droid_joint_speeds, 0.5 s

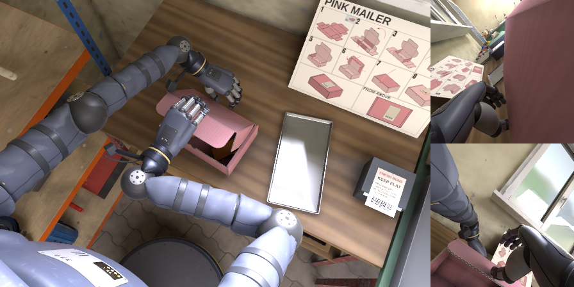R joints 55 11 -88 116 -28 -106 82, 505 39 241, 71 -4 -71, 70 -4 71, 51, tips 15 14 125, 21 80 126, 4 80 125, -12 80 121, -28 82 109. L joints 66 3 -61 20 105 -68 -88, 659 27 60, 0 -17 -99, -6 98 -17, 31, tips 15 -24 124, 21 -69 125, 4 -70 125, -12 -70 122, -28 -72 109. Torso joints 767. Base. Camera 219 -228 981, 31 22 -93, 46 -89 -6

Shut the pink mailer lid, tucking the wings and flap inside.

[-0.15, 0.01, -0.12, -0.12, -0.16, 0.07, 0.13, 0.46, 0.000, 0.000, 0.000, 0.000, 0.000, 0.000, 0.000, 0.000, 0.000, 0.000, 0.000, 0.000, 0.000, 0.000, 0.000, -0.05, 0.10, -0.01, 0.22, -0.02, 0.03, 0.11, 0.68, 0.000, 0.000, 0.000, 0.000, 0.000, 0.000, 0.000, 0.000, 0.000, 0.000, 0.000, 0.000, 0.000, 0.000, 0.000, 0.000, 0.000, 0.000, 0.000]
